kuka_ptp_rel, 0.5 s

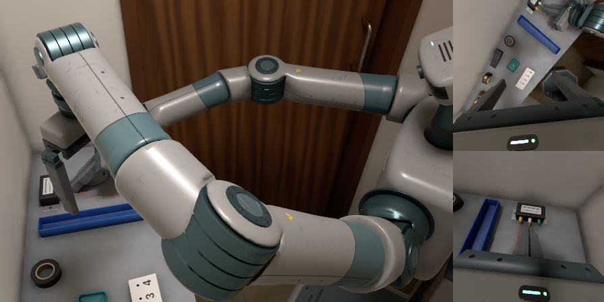R joints 91 -14 -100 46 -99 40 23, 807 298 20, 50 50 -71, 70 -71 0, 2. L joints -25 134 39 87 129 -96 24, 544 423 316, 0 0 -100, 0 -100 0, 128. Torso joints 549. Camera 89 777 923, 35 -62 -70, -85 -52 3

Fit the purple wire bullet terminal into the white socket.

R: PTP_REL {A1 -0.64, A2 -1.78, A3 0.92, A4 -3.95, A5 1.57, A6 0.25, A7 -3.34}
R: GRIP(0.0)
L: PTP_REL {A1 -0.11, A2 -0.01, A3 -0.01, A4 -0.12, A5 -0.02, A6 0.01, A7 -0.11}
